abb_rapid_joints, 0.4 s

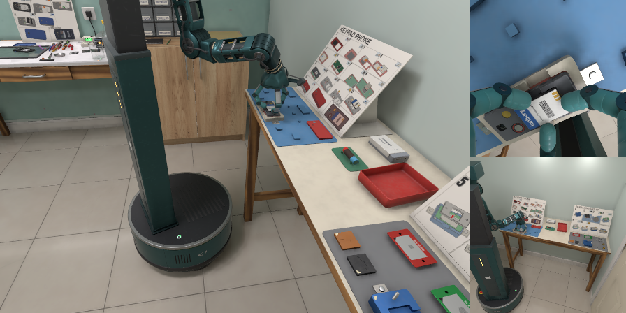R joints 61 5 99 38 -90 113, 306 -271 22, 0 1 -100, -98 -19 0, 37, tips 0 -29 137, 21 12 137, -23 13 137. Torso joints 749. Base. Camera -272 -1011 482, 40 70 -59, 87 -49 2
MoveAbsJ [61.4,4.6,99.1,38.0,-89.6,112.6], vmax, fine, tool0;
g_MoveTo 36.5;
Set_thumb [0.0,-28.5,136.8];
Set_index [21.4,12.4,136.8];
Set_middle [-22.9,13.2,137.0];
Set_torso [749.4];
Set_base [0.0,0.0,0.0];

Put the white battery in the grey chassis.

MoveAbsJ [61.5,4.6,98.2,38.0,-88.8,112.0], vmax, fine, tool0;
g_MoveTo 21.6;
Set_thumb [0.0,-23.6,133.7];
Set_index [18.5,10.4,135.4];
Set_middle [-16.9,7.2,133.0];
